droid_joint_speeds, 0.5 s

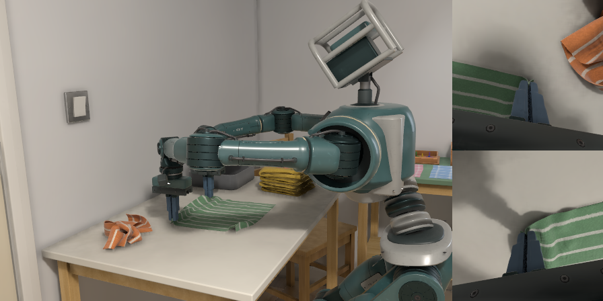R joints 93 12 -98 66 -85 85 -39, 554 -49 807, 1 0 -100, -100 -4 -1, 2. L joints 96 34 -102 80 -84 83 -42, 543 194 806, 0 1 -100, 100 5 0, 2. Torso joints 251. Base. Camera -162 1244 1237, 44 -88 -19, -90 -44 -4

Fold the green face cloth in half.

[0.12, 0.12, 0.04, 0.30, 0.03, 0.08, 0.19, 1.00, 0.12, 0.12, 0.05, 0.27, 0.02, 0.08, 0.15, 1.00, 0.000, 0.000, 0.000, 0.000]
